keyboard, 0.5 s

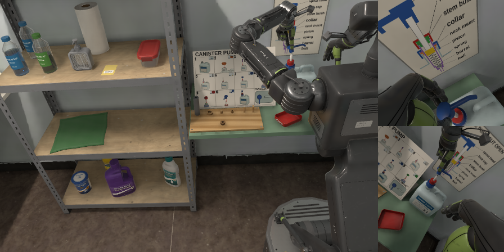R 514 663 1096, 0 100 0, -4 0 100, 96, tips 15 -12 123, 21 106 124, 4 106 125, -13 107 122, -28 104 102. L 432 715 1389, 20 97 -16, -5 -15 -99, 25, tips 15 -26 124, 24 -66 125, 6 -67 126, -10 -42 56, -22 -41 51. Base. Camera 1742, -6 65 76, 100 9 0

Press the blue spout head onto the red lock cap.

L> d1 f8 x15
